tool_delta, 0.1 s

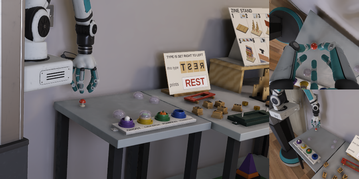R -176 499 1807, 0 100 0, 97 0 26, 47, tips 0 -31 147, 30 -9 146, 19 26 146, -18 25 146, -30 -10 146. Base. Camera 1427, 2 26 97, 100 -8 0

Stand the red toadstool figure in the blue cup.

R499500513500500500492t500505500i495501500m497497500r502497500l504502500 B500500500
